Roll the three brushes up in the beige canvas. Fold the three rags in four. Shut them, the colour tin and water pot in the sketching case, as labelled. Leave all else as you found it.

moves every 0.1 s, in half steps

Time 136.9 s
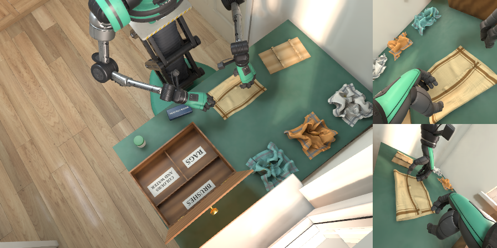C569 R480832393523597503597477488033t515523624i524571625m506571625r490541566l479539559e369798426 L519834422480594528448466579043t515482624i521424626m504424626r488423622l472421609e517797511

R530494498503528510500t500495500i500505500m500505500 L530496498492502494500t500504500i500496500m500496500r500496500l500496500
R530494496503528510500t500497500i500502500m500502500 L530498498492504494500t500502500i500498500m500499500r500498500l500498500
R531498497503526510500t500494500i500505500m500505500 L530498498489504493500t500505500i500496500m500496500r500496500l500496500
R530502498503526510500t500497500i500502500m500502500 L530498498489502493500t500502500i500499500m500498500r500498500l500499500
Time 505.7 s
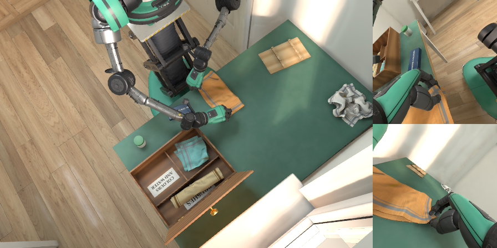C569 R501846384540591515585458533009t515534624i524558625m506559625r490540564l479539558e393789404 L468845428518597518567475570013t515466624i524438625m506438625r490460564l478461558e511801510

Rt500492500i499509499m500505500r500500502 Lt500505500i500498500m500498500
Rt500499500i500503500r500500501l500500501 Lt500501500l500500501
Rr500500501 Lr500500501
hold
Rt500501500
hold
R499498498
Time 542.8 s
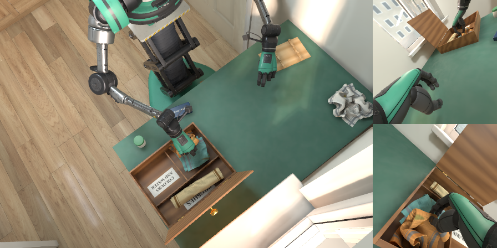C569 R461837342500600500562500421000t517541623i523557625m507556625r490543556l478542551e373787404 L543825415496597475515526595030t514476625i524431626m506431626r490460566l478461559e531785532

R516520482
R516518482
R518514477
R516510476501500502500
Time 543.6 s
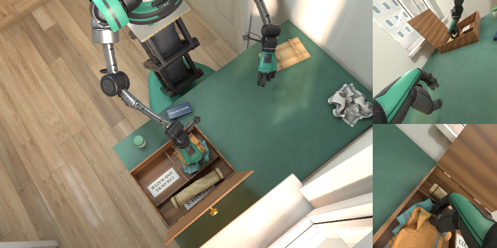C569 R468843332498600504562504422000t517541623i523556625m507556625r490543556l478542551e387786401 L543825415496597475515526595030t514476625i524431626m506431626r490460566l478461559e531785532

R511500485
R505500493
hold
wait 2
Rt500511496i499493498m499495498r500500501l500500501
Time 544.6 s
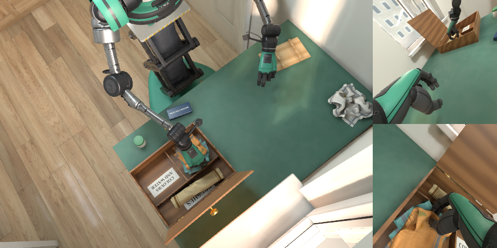C569 R469843330497600505562506422010t515535624i523561625m506560624r490542560l479540556e391784400 L543825415496597475515526595030t514476625i524431626m506431626r490460566l478461559e531785532

Rt500493501i500504501m500504501r500500502l501499503
Rt500498500r500500502l500500501
Rr500500502l500500501
Rt500501500r500500502l500500501
Rr500500502
hold
Rr500499501
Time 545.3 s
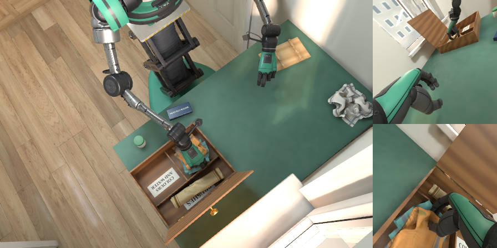C569 R469843330497600505562506422020t515529624i523565626m506565625r490541565l478539560e391784400 L543825415496597475515526595030t514476625i524431626m506431626r490460566l478461559e531785532

R502494499496500498500r500499501
R503488495493500495500
R507484489491500492500t500499500i500501500m500501500
R510480487491500492500
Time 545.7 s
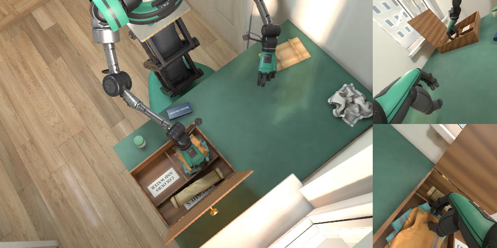C569 R470841329500600500562501421020t515529624i523565626m506565625r490540566l479539560e390785400 L543825415496597474515526595030t514476625i524431626m506431626r490460566l478461559e531785532

R511474488492500494500t500498500m500502500
R508466491492500494500i500501500
R505458496492500494500
R502454506493500495500t500499500
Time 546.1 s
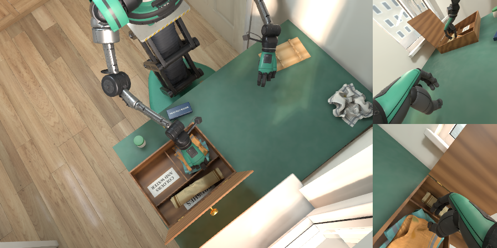C569 R472835327504600495562493422024t515527625i523566626m506566625r490540566l479539560e388784400 L543825415496597475515526595030t514476625i524431626m506431626r490460566l478461559e531785532

R502450514493498495500t500499500i500501500m500501500e473494496
R504452523493498495500
R505456527495498494500t500499500i500502500m500501500
R507460533496498495500t500499500m500501500
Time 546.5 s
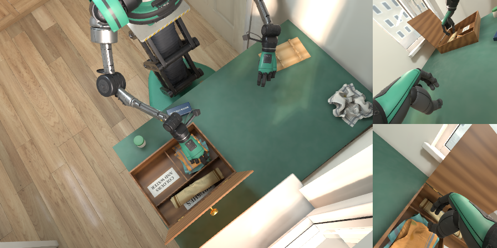C569 R473825330508599490562487423025t515527624i524567626m506567625r490540566l479539560e383784400 L543825415496597474515526595030t514476625i524431626m506431626r490460566l478461559e531785532

R507462536495498497500t500498500m500501500
R509464539493498495500m500501500
R508468540495498494500i500501500m500501500
R508470540496498495500
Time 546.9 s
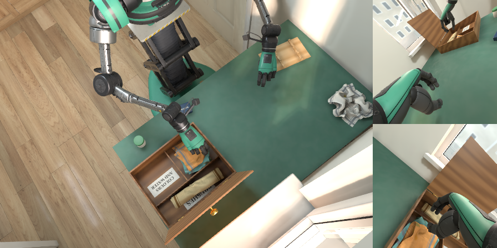C569 R475817338512598486563482424028t515525624i524568626m506569626r490540566l479539560e379785401 L543825415496597475515526595030t514476625i524431626m506431626r490460566l478461559e531785532

R507478533497498497500
R504488517
hold
R500500500500500500500
hold
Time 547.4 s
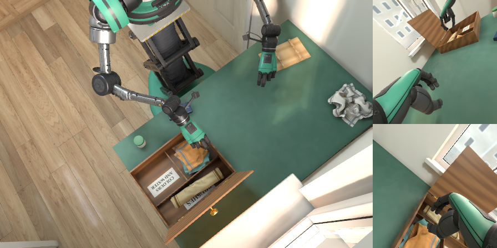C569 R476814342513598485563480425029t515525624i524569626m506569626r490540566l479539560e377786402 L543825415496597474515526595030t514476625i524431626m506431626r490460566l478461559e531785532

hold
R518496524499490498500t500499500m500501500 L521500506500492500500
R537492550497480497500 L542500509499482498500
R548490564496474495500 L554500512499476498500
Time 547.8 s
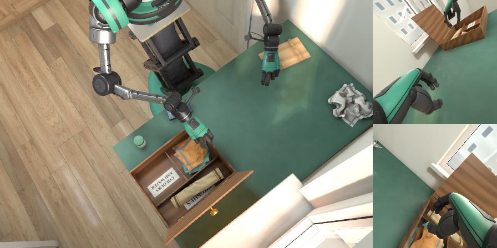C569 R479814347515598485568478430030t515524624i524569626m506570626r490540566l479539560e378786403 L547826416498597474510526596030t515476625i524431626m506431626r490460566l478461559e531785533

R548492564498474494500i500501500 L554500512497474500500i500499500m500499500
R547494560498476494500 L553500513497476500500
R549498558499476496500 L553500513499476498500t500501500
R552498559499474496500 L551500512499476498500
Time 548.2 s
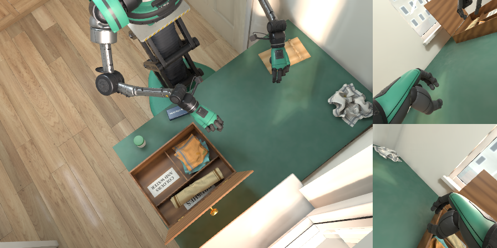C569 R491812361522597487579474445031t515524624i524570626m506570626r490540566l479539560e380788404 L560826419503596473491527596031t514476625i524430626m507430626r490460566l478461559e531785535

R552500559498474494500 L553500510499474498500
R552502559498476494500 L553500510499476498500
R553504557498476494500t500499500m500501500 L551500512499476498500m500499500
R553504554498474494500e527498498 L551500512497476500500
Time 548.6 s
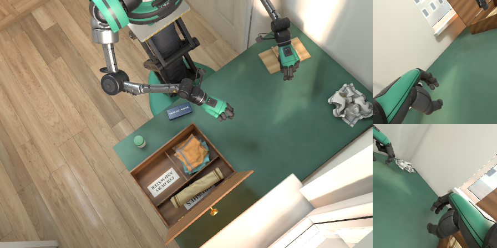C569 R502813373528595489587470460031t515524624i524570626m506570626r490540566l479539560e386789405 L571826421509596473474528592032t514476625i524430626m507430626r490460566l478461559e531785535

R553506554498474494500e529498497 L551500512497476500500
R552508553498476494500 L554500512499476498500
R553508554498476494500t501499500i500501500 L553500510499474498500t501501500i500499500
R555508553498476494500 L553500510499474498500
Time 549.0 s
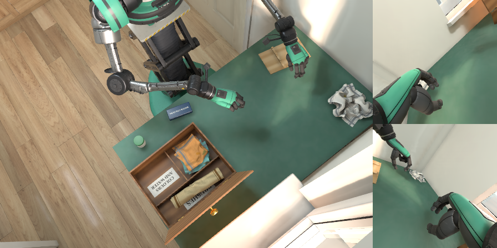C569 R512814383533594492591467474032t515523624i524570626m506571626r490540566l479539560e392789405 L581826423513596473461530587032t515476625i524430626m507429626r490460566l478461559e530787533

R555510553499474496500 L551500512499476498500
R555510553499474496500 L553500513499476498500
R551510549498478494500 L549500511499476498500
R534506531497486497500 L531500506
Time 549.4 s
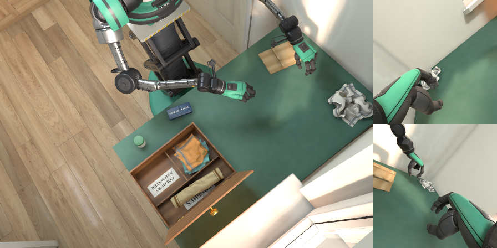C569 R525817395537593498593463492033t515523624i524571626m506571626r490540566l479539560e400788405 L593826425518595475445531578033t515477625i524429626m507429626r490460566l478461559e529788530

L513498503500494500500
L500498500
hold
R497500500
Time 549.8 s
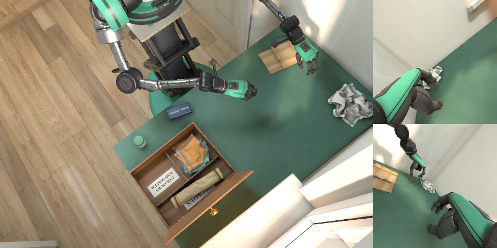C569 R525817395537593498593463494033t515523624i524571626m506571626r490540566l479539560e402788405 L593826425518595475444531577033t515477625i524429626m507429626r490460566l478461559e529789529

hold
B502500500
B509501500
B518502500
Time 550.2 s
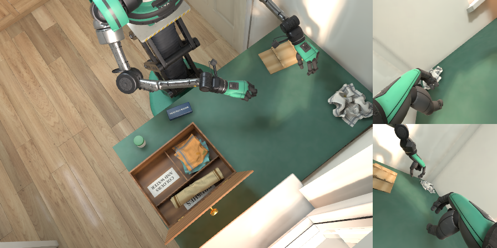C569 R526816394537593497593463494033t515523624i524571626m506571626r490540566l479539560e403788404 L594825424519595475444531577033t515477625i524429626m507429626r490460566l478461559e530789528

B527503499
B532504499
B534504499
B532503499
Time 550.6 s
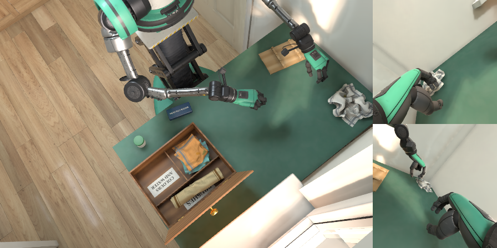C569 R536817383537593498593463493033t515523624i524571626m506571626r490540566l479539560e411788396 L604827413518595476444530577033t515477625i524429626m507429626r490460566l478461559e538789519

B526502499
B517502500
hold
hold
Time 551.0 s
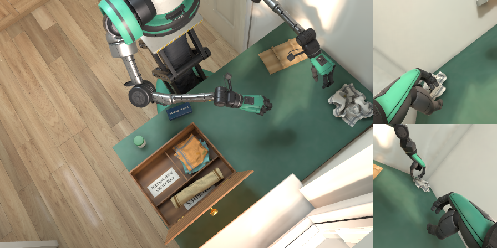C569 R540817378537593498593463493033t515523624i524571626m506571626r490540566l479539560e416788389 L608827409518595476445530578033t515477625i524429626m507429626r490460566l478461559e543789513

hold
hold
hold
hold
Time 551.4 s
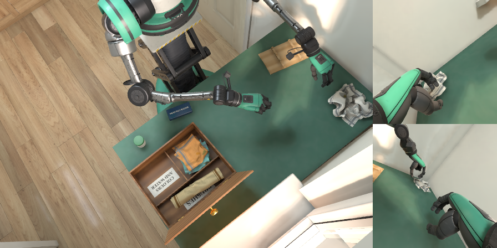C569 R539817379537593497593463493033t515523624i524571626m506571626r490540566l479539560e416788390 L607826410518595475445531577033t515477625i524429626m507429626r490460566l478461559e543789514

hold
hold
hold
hold
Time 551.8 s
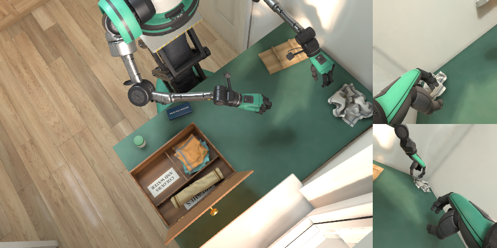C569 R539817379537593497593463493033t515523624i524571626m506571626r490540566l479539560e416788390 L607826409518595475445531577033t515477625i524429626m507429626r490460566l478461559e543789513

R500498500 L500498500
Re502510496 Le504510502
Re502518493 L500498500e505516503
Re502524490 Le508522504
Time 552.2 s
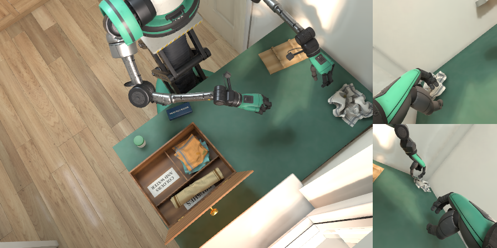C569 R539817379537593498593463493033t515523624i524571626m506571626r490540566l479539560e416790389 L607826409518595476445530578033t515477625i524429626m507429626r490460566l478461559e544790514

Re502524490 Le509522505
R500496500e503528487 L500496500e511526504
Re504532486 Le512530505
Re506536485 Le514532504
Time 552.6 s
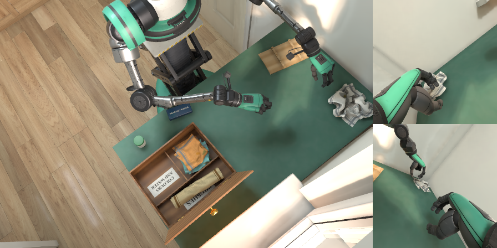C569 R539817379537593498593463493033t515523624i524571626m506571626r490540566l479539560e416796387 L607826409518595475445531577033t515477625i524429626m507429626r490460566l478461559e546795514

Re507538484 Le515534503
Re509538482 Le515534503
Re509538482 Le517534501
R498496501e511538483 L499496498e517534501
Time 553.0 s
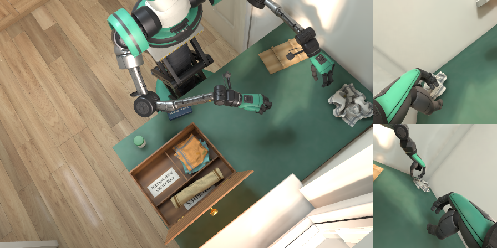C569 R539817379537593497593463493033t515523624i524571626m506571626r490540566l479539560e418804383 L607826409518595476445531577033t515477625i524429626m507429626r490460566l478461559e549803515

Re511538483 Le516534500
Re513538481 Le516534500
R500498500e514538483 Le517532499
R500500500e514534483 Le516530500
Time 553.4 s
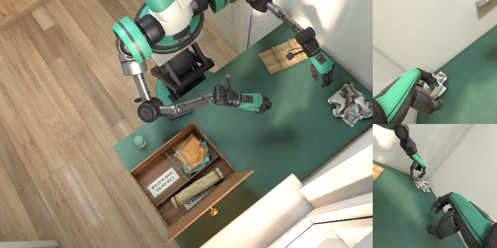C569 R539817379537593497593463493033t515523624i524571626m506571626r490540566l479539560e421812380 L607826409518595476444530577033t515477625i524429626m507429626r490460566l478461559e552810515

Re513530484 L500498500e514526498
R500500500e512526487 Le512524498
Re509522489 Le509520498
R498502501e506516492 L500502500e507516499
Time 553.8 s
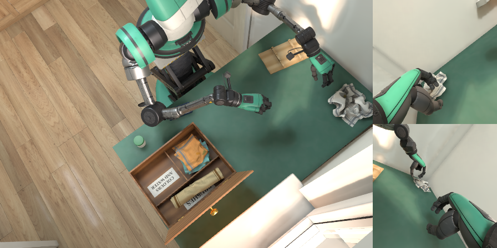C569 R539817379537593497593463493033t515523624i524571626m506571626r490540566l479539560e423817377 L607826409518595476445530577033t515477625i524429626m507429626r490460566l478461559e555815514

Re505512493 Le504510499
hold
hold
hold
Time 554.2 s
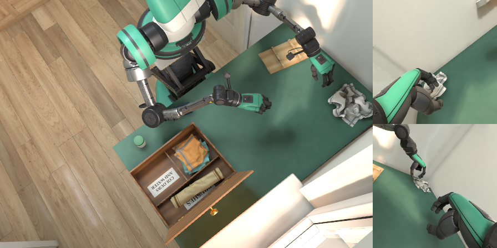C569 R539816379537593497593463493033t515523624i524571626m506571626r490540566l479539560e424819376 L607826409518595475445531577033t515477625i524429626m507429626r490460566l478461559e555816514

L498502501
hold
hold
L509504489501486504500
L517506480502474506500
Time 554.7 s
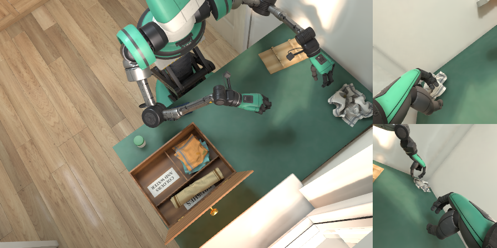C569 R539817379537593497593463493033t515523624i524571626m506571626r490540566l479539560e424819376 L608826409518596476442530576033t515477625i524429626m507429626r490460566l478461559e556816513

L521506472504466507500
L519506473504466507500t500501500m500499500
L519508473504466507500
L521508475502466506500
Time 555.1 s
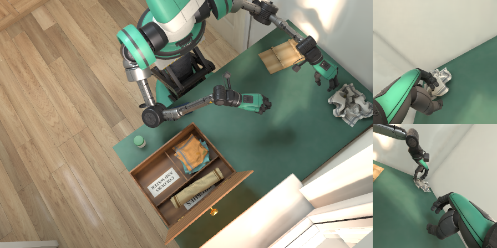C569 R539817379537593497593463493033t515523624i524571626m506571626r490540566l479539560e424819376 L612828403517597483424524560034t515478625i524429626m507428626r490460566l478461559e556818500

L521510475502466506500
L519512476505466506500i500499500
L519514476504466507500
L520514478504468507500
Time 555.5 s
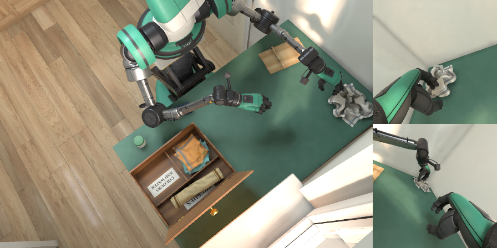C569 R539817379537593497593463493033t515523624i524571626m506571626r490540566l479539560e424819376 L616830398516598490411519541035t515478625i524428626m507428626r490460566l478461559e556818487

R500500500 L519516479504468507500
L519516479504466507500
L517520480504466507500
L517522483505466506500
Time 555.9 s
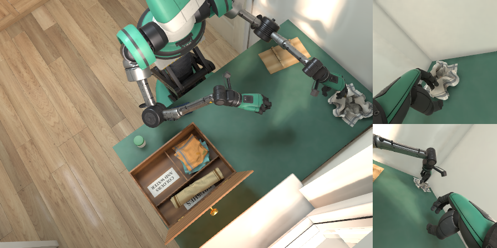C569 R539817379537593497593463493033t515523624i524571626m506571626r490540566l479539560e424819376 L620833395512599495403513521035t515478625i524428626m507428626r490460566l478461559e554815475

L517526486505466506500
L515526487502470506500
L508528494503482503500
L502528499500492500500
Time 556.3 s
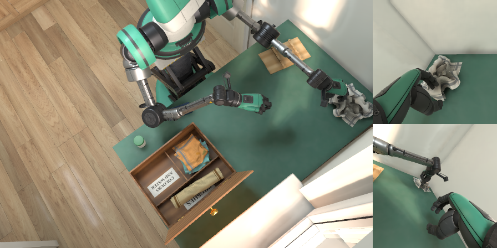C569 R539817379537593497593463493033t515523624i524571626m506571626r490540566l479539560e424819376 L623839392508600500400508499035t515478625i524428626m507428626r490460566l478461559e553810465

L500528500
L500528500500500500500
L500522500
L500518500
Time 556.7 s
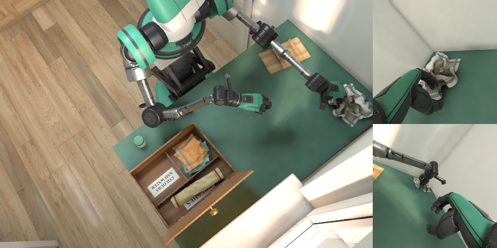C569 R539817379537593497593463493033t515523624i524571626m506571626r490540566l479539560e424819376 L623844392508600500400508498035t515478625i524428626m507428626r490460566l478461559e551812465

L498514501
L498514501
hold
L500504500
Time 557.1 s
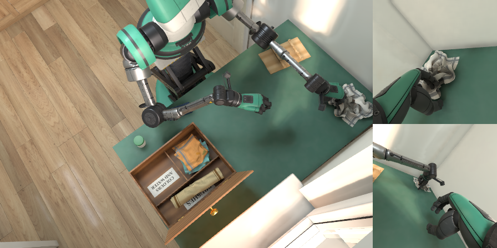C569 R539817379537593497593463493033t515523624i524571626m506571626r490540566l479539560e424819376 L623847392509600500400509498035t515478625i524428626m507428626r490460566l478461559e551813465

hold
Lt500501500
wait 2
Lt500497499i500502499m500502499
Lt501492499i500505499m500504499r500500498l501500499
L500502500t501487498i500506499m500506498r500500497l501500497
Lt501484497i499508499m499507498
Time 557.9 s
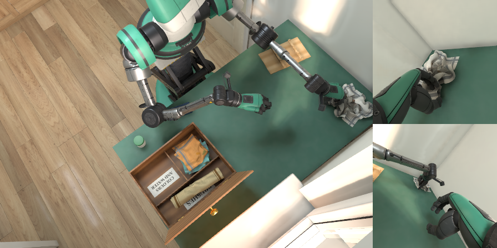C569 R539817379537593497593463493033t515523624i524571626m506571626r490540566l479539560e424819376 L623847392509600500400509498021t516469623i524433625m507433624r490460564l479461558e551813465

Lt499502501i500500501m500501501r500500502l500500501
Lt499503501i500499501m500499501r500500502
Lt500499500i500501500m500502500r500499500l500499501
Lt501489497i500506498m500507498r500500497l501500498
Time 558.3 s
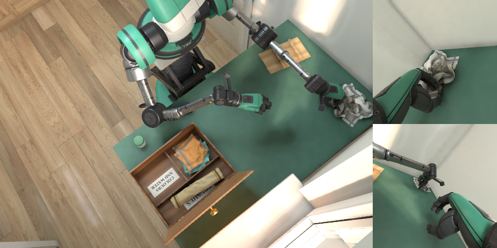C569 R539817379537593497593463493033t515523624i524571626m506571626r490540566l479539560e424819376 L623847392509600500400509498017t515467623i523435625m506435624r490460565l479461559e551813465

Lt501486496i499508498m500508498r500500497l501500497
Lr500500497l501500497
Lt500494498i500504499m500504499r500500497
Lt500496499i500503499m500503499l500500498
Lt501496499r500500497l500500498
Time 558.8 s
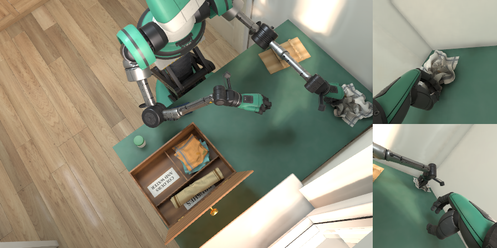C569 R539817379537593497593463493033t515523624i524571626m506571626r490540566l479539560e424819376 L623847392509600500400509498000t516456620i523441623m506442623r490460560l479461554e551813465

Lt501495499i499504500m500503500l500500498
Lm499503499r500499497l500499498
Lt500495498m499504499l500499498
Lt501493498i500506499m500504499
Li500506498r499499499l500499499
Lm500504499
Lt501491497i499506498m499505498r500499499l500499499
Lr500498499
hold
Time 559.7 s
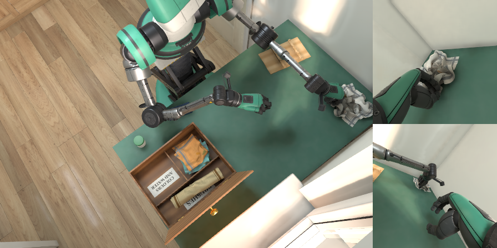C569 R539817379537593497593463493033t515523624i524571626m506571626r490540566l479539560e424819376 L623847392509600500400509498000t516456622i523442625m506444623r490457556l478459551e551813465

Li499507498
Lm500505498
hold
Lt501490496
Lm500505498
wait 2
L497492503
L494482502
L484474503500508497500
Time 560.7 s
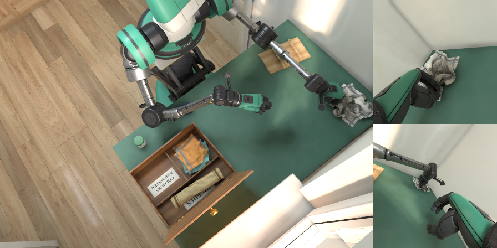C569 R539817379537593498593463493033t515523624i524571626m506571626r490540566l479539560e424819376 L623846392509600500400509498000t516457622i524443625m506444624r490457556l478459551e551813465

L473470505499516496500
L465470508499520496500
L462470508499520496500
L462474508499518496500
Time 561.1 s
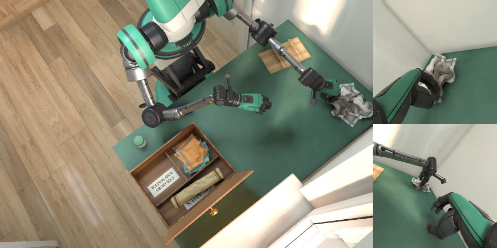C569 R539817379537593498593463493033t515523624i524571626m506571626r490540566l479539560e424819376 L616840393512599498401512511000t516457622i524443625m506444624r490457556l478459551e552817472

L462476508499518496500
L462478508499520496500e505510537
L461478509499520496500e505508537
L461480509500520494500e503510534
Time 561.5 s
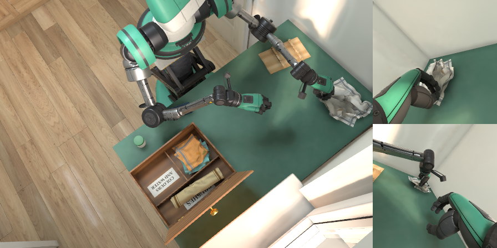C569 R539817379537593498593463493033t515523624i524571626m506571626r490540566l479539560e424819376 L609835395515599495404516524000t516457622i524443625m506444624r490457556l478459551e552820480

L462482508500518497500e502510530
L475490505502512499500
L491494502
hold
